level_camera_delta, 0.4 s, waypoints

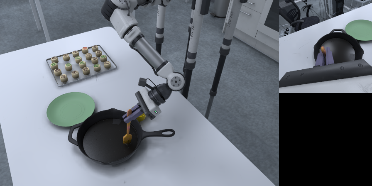R -45 676 590, -79 55 -27, -33 0 94, 6. Base. Camera 1590, 0 68 73, 100 0 0

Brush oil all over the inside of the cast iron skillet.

R508502472500500500494 B500500500
